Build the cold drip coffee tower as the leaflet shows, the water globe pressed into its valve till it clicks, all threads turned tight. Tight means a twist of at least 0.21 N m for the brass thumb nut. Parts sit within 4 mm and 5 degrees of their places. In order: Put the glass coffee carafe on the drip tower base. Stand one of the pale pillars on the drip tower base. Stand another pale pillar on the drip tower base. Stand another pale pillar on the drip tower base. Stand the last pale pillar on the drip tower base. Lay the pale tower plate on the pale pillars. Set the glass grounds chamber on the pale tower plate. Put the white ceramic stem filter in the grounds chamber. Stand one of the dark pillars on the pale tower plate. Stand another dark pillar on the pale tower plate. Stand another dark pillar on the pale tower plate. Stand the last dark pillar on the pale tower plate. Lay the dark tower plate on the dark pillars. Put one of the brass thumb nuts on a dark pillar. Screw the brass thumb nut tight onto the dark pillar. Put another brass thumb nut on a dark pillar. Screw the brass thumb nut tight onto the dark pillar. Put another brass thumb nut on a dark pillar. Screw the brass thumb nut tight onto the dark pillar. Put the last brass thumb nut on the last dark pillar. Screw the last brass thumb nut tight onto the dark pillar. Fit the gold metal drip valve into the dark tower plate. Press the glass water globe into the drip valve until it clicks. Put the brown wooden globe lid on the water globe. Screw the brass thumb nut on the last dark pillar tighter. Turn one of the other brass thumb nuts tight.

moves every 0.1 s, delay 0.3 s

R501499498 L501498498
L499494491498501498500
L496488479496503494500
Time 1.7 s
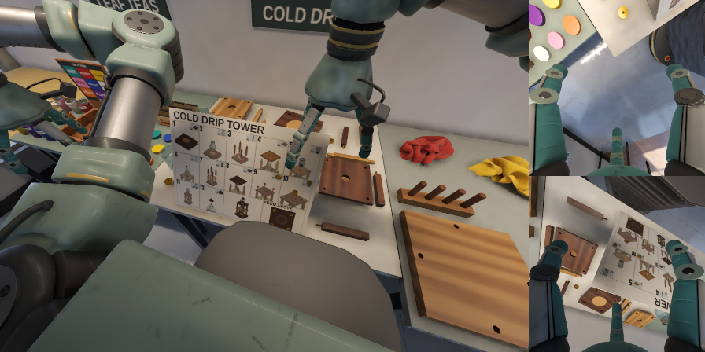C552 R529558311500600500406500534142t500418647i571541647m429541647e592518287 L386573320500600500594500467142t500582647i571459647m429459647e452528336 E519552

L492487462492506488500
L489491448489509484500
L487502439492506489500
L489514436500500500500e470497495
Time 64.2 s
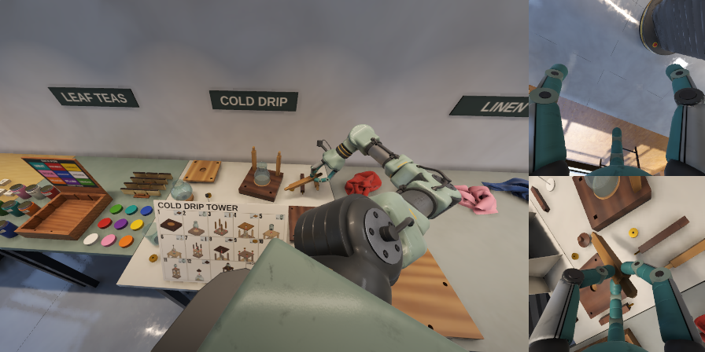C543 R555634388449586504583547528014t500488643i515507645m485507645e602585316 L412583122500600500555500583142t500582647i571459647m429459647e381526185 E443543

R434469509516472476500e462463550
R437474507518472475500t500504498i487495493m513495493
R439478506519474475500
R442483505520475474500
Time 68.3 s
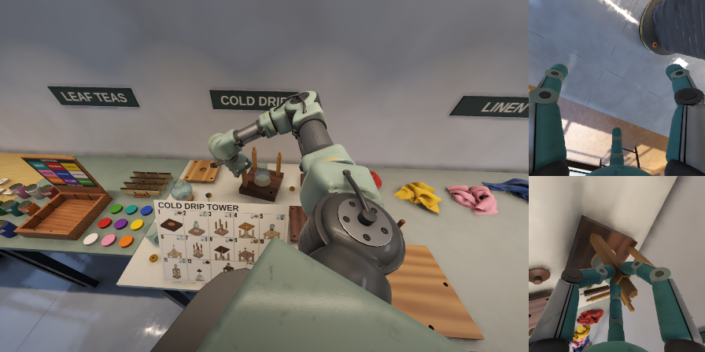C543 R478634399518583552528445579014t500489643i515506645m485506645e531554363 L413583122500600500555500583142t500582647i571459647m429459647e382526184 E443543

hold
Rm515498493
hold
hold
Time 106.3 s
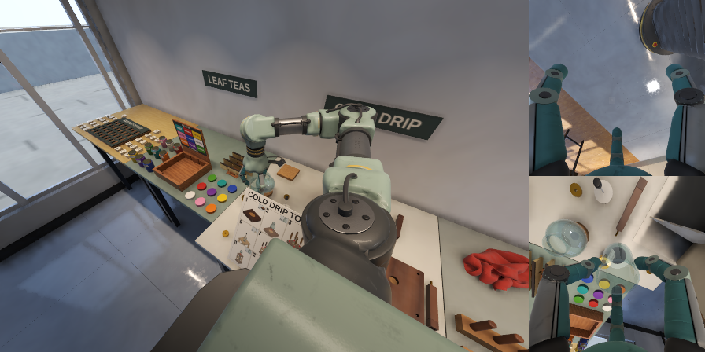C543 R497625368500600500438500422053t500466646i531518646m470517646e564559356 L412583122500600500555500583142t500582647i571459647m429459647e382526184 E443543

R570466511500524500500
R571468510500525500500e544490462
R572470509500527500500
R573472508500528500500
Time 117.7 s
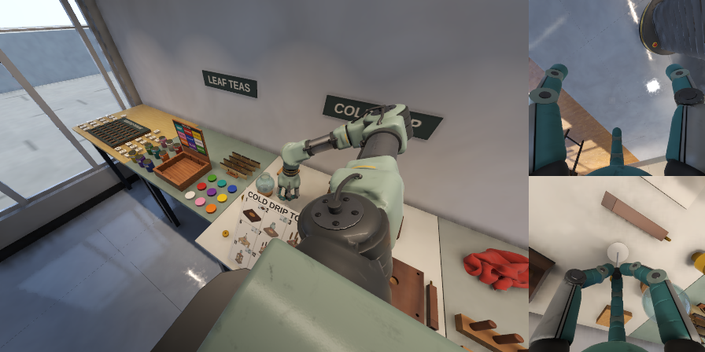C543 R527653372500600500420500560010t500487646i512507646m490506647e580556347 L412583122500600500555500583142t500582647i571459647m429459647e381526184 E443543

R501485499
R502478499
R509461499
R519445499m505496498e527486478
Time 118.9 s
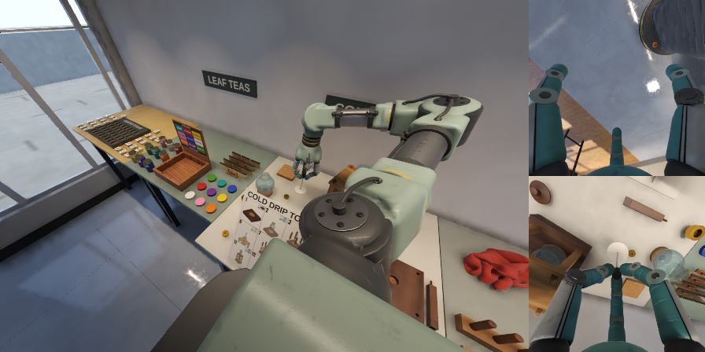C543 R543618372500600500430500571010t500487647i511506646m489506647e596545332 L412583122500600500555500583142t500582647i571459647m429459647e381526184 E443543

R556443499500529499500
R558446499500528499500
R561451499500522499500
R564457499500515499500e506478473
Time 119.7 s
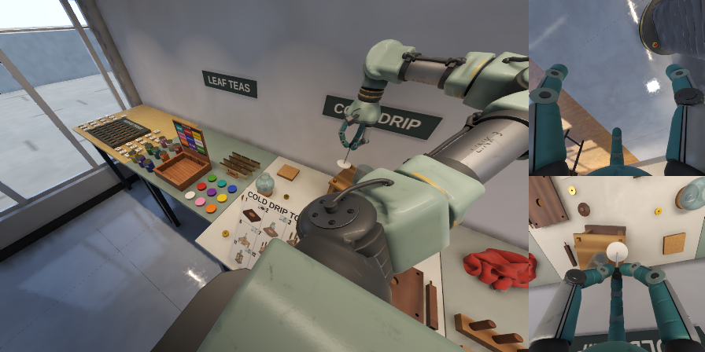C543 R579583373502600499477502597009t500487646i511506647m489506647e605526310 L412583122500600500555500583142t500582647i571459647m429459647e381526184 E443543

R525519499t500505498i494497498m506496497
R512512499t500504498i495498498m505496497
hold
hold
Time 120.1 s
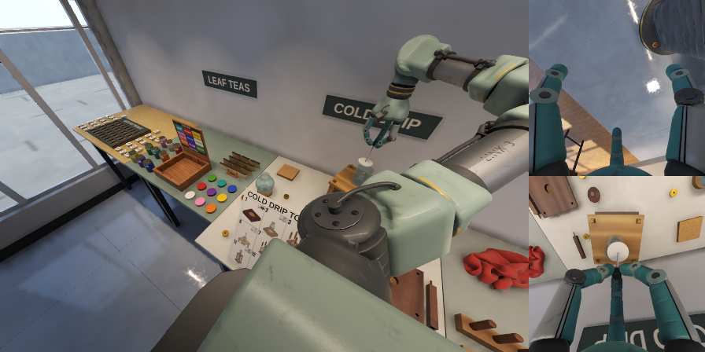C543 R597584373502600498480502598010t500487646i512506646m489506647e608528305 L412582122500600500555500583142t500582647i571459647m429459647e381526185 E443543

Ri496497498
hold
R501501498
R501506498501500500500
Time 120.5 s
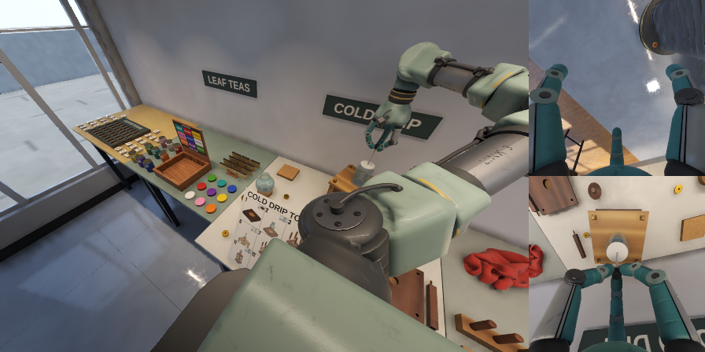C543 R599586373502600498479502598010t500487646i511507646m489506647e609531304 L412582122500600500555500583142t500582647i571459647m429459647e381526185 E443543

R501509498502500501500
R502508498
hold
R501501498
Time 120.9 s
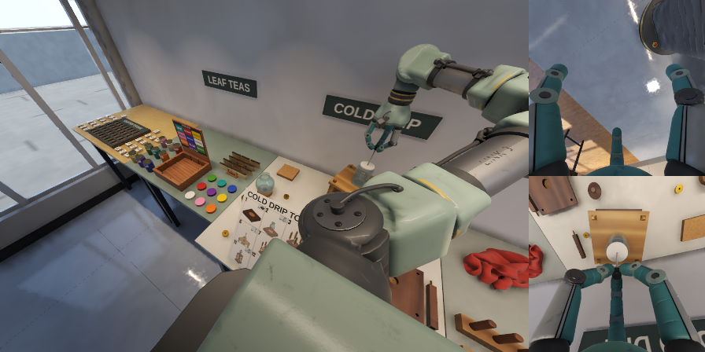C543 R599587373502600499479501598010t500487646i512506646m489506647e610531304 L412582122500600500555500583142t500582647i571459647m429459647e381526184 E443543

hold
hold
R500500499
R500502499
R500503499
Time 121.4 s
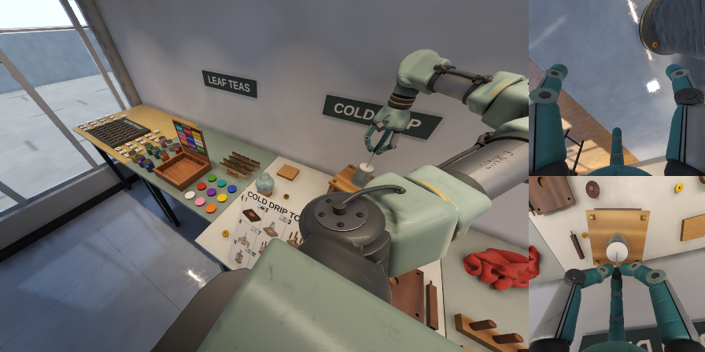C543 R599589372501600500480500598010t500487646i512506646m489506647e611533303 L412582122500600500555500583142t500582647i571459647m429459647e381526184 E443543

R500505499
R500511499e502510502
R500517498e503514502
R501522498e504518501
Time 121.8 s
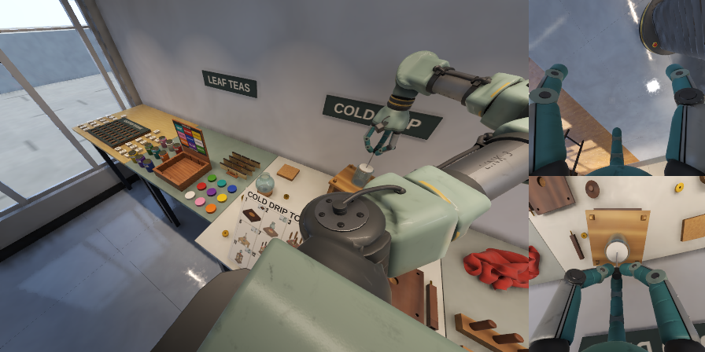C543 R599590372501600500480500598010t500487646i512506646m489506647e611534303 L412582122500600500555500583142t500582647i571459647m429459647e381526185 E443543

R501523499
R501524499
R500524499
R500524498
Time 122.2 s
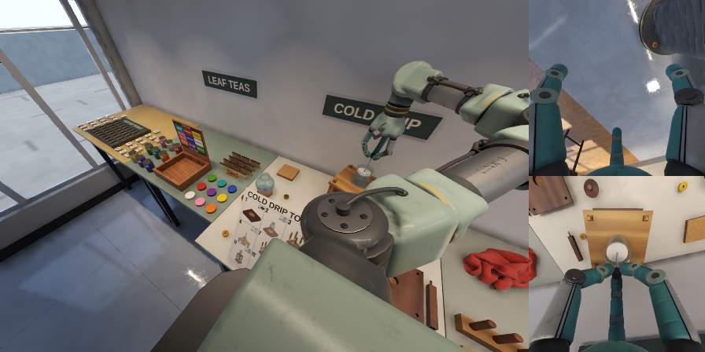C543 R599596372501600500479500598010t500487646i512506646m489506647e612538303 L412583122500600500555500583142t500582647i571459647m429459647e381526184 E443543

R500522498
R500517499
R501511499
hold
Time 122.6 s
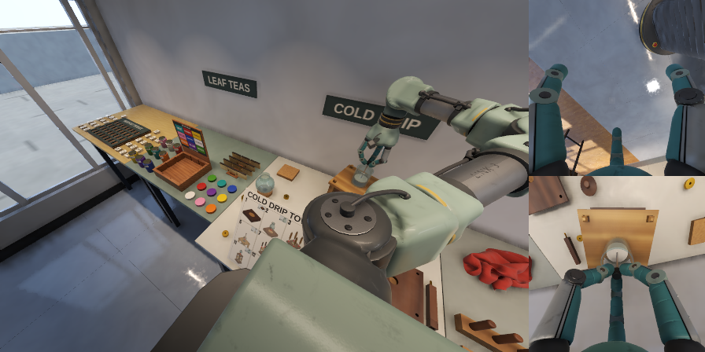C543 R599605372501600500480500598010t500487646i512506646m489506647e612543303 L412583122500600500555500583142t500582647i571459647m429459647e381526184 E443543

hold
Ri495497497
Rt500505498i494496497m506496497
Ri493496497m507496497
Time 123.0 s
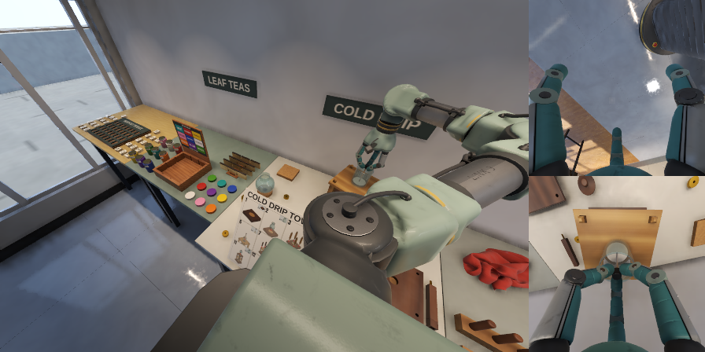C543 R599608372501600500479500598010t500487646i512506646m489506647e613545304 L412583122500600500555500583142t500582647i571459647m429459647e381526185 E443543

hold
Rt500503499i497498499m504498499
Rt500500499i500500499m500500499
Rt500498500i501501500m499501500
Rt500497500i503501500m497501500
Rt500496500i503502500m497502500
Rt500492500i507504500m492504500
Rm493504500
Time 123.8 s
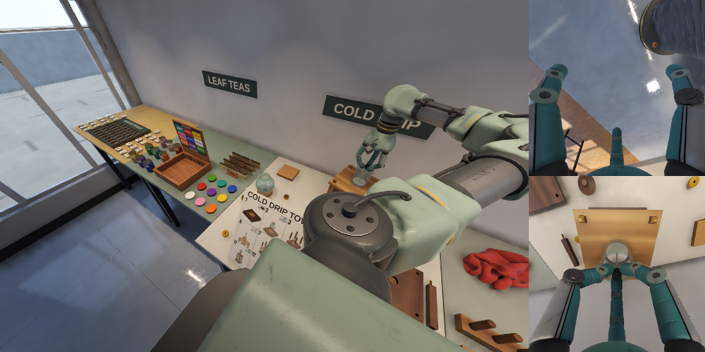C543 R599609372501600500480500598012t500486646i512507646m488507647e613545304 L412583122500600500555500583142t500582647i571459647m429459647e381526185 E443543

hold
hold
Ri501501500
R500496499e500502501
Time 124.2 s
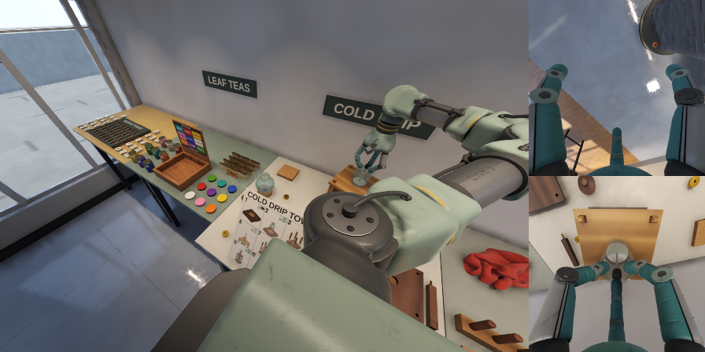C543 R599609372501600500479500598027t500478646i518510646m481510647e613545304 L412583122500600500555500583142t500582647i571459647m429459647e381526184 E443543

R500492499
R500485499
R500477499
R500471499498498500500t500491500i508505500m493505499
R497469500494495501500t500485500i513508500m487508499
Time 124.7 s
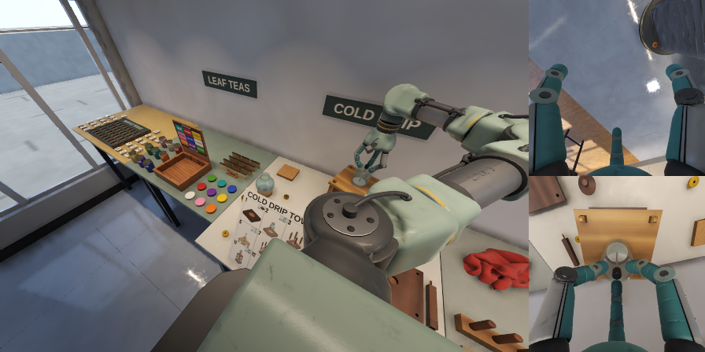C543 R599608372501600500479500598030t500477646i520511646m480511647e613546304 L412583122500600500555500583142t500582647i571459647m429459647e381526184 E443543

R491472503491493502500i512507500m488507500
R483479507490491502500e484484528
R482486508491492501500e485490526
R487493505
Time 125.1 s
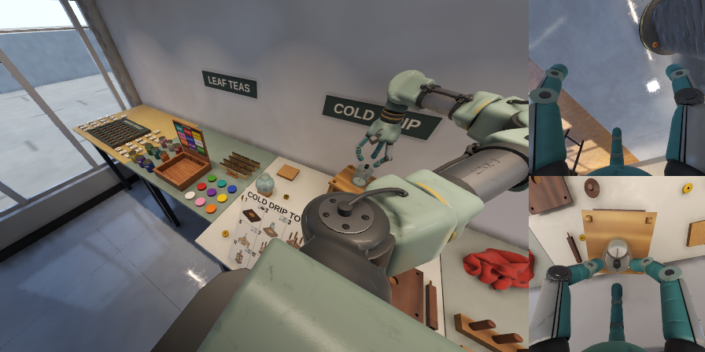C543 R598599373501600497477503597049t500467646i528516647m472516646e612540305 L412583122500600500555500583142t500582647i571459647m429459647e381526185 E443543

R494496502
hold
hold
hold
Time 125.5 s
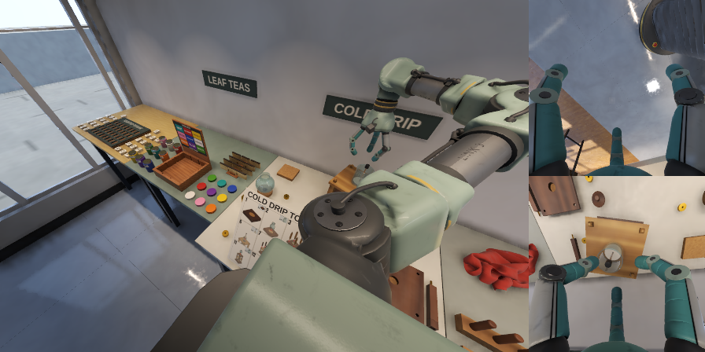C543 R594595375500599488469512594059t500462646i533519646m467519647e607535312 L412582122500600500555500583142t500582647i571459647m429459647e381526184 E443543

hold
B495504496
B486511490
B476520482
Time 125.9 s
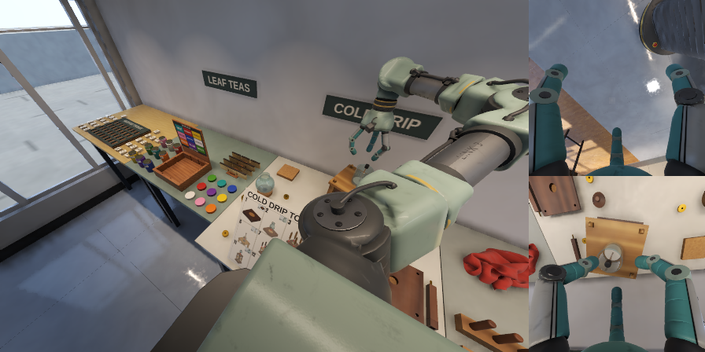C543 R593595375500599487469512594060t500462646i533519646m467519647e607535313 L412583122500600500555500583142t500582647i571459647m429459647e381526184 E443543

B467527476
B460534470
B455538467
B452541464
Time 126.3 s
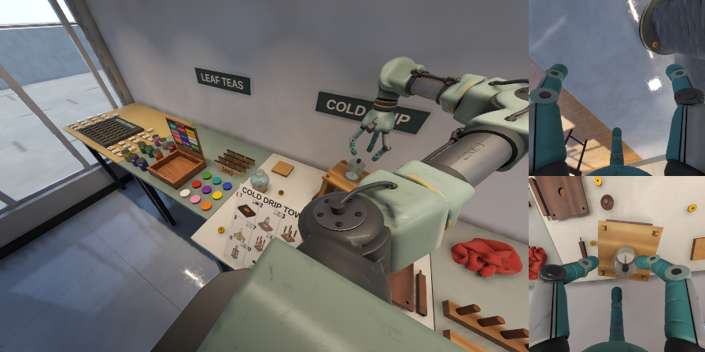C544 R594595373501599487469513594060t500462646i533519646m467519647e606535313 L412582121500600499555501583142t500582647i571459647m429459647e382526181 E443543

B451541463
B453540464
B456537466
B461533470
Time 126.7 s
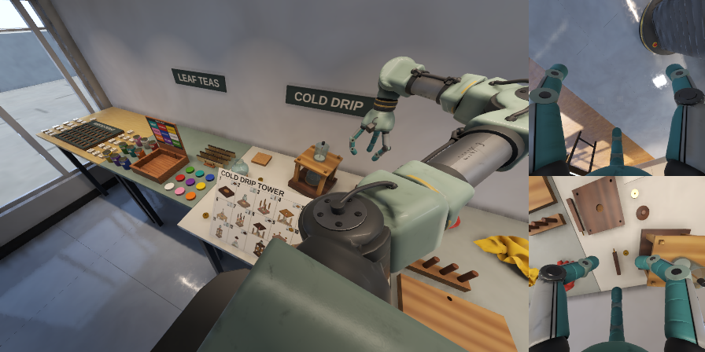C543 R593594375500599488469512594060t500462646i533519646m467519647e604535318 L412583122500600500555500583142t500582647i571459647m429459647e380526185 E443543

B467527475
B476520482
B486512489
B493504495
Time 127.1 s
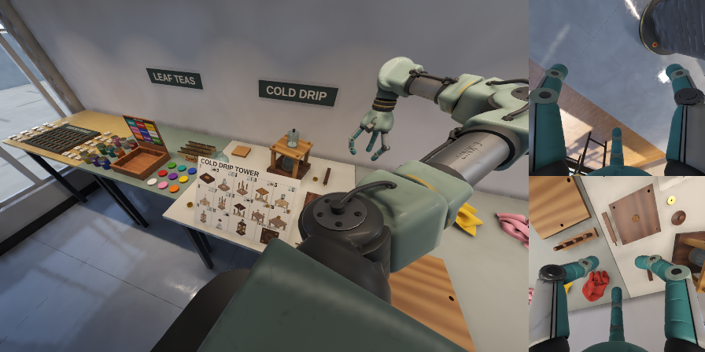C543 R593594375500599488469512594060t500462646i533519646m467519647e604535318 L412583122500600500555500583142t500582647i571459647m429459647e380526187 E443543

B490497491
B478492480
B463488468
B451485459
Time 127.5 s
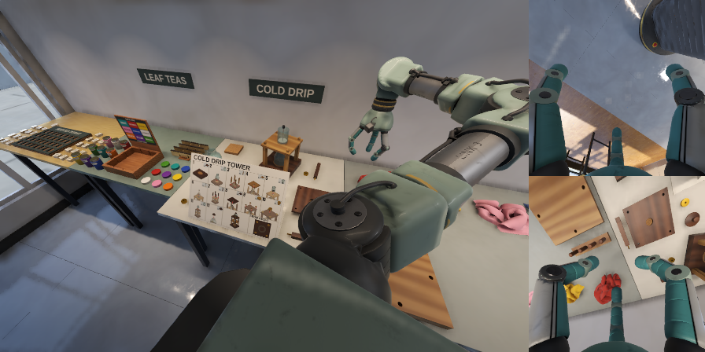C543 R593594376500599488469512594060t500462646i533519646m467519647e606535315 L412583123500600500555500583142t500582647i571459647m429459647e381526186 E443543

R512499493501500502500 B444483454
B443483452
B446484454
B454487460
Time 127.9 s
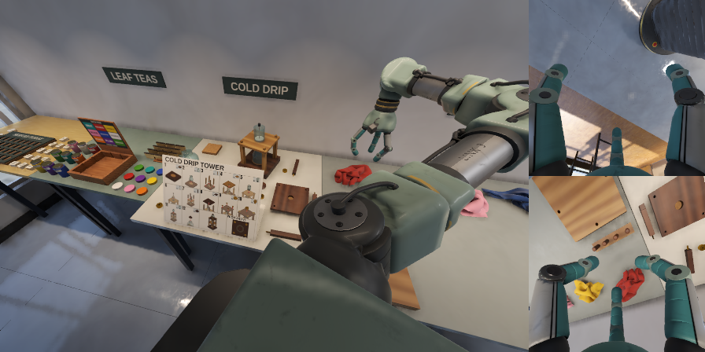C543 R595595373501599487469512594060t500462646i533519646m467519647e604535313 L414582121500600500555500583142t500582647i571459647m429459647e381525180 E443543

B465490469
B479493481
R495497499
hold
